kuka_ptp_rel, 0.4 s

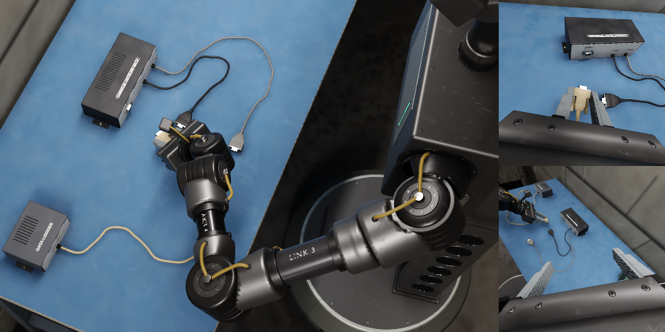R joints -14 126 9 144 -18 -12 -82, 451 -292 342, 61 40 -68, 74 -60 31, 110. L joints 63 31 -90 103 -29 -45 -82, 589 80 50, 61 -36 -71, -51 -86 0, 30. Torso joints 810. Base. Camera 295 760 1714, 6 -37 -93, -97 -24 4

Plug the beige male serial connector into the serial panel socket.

R: PTP_REL {A1 -0.02, A2 0.09, A3 0.06, A4 0.05, A5 0.01, A6 -0.06, A7 0.09}
L: PTP_REL {A1 -1.67, A2 -10.89, A3 5.11, A4 -9.00, A5 -9.87, A6 -11.88, A7 14.51}
L: GRIP(0.0)
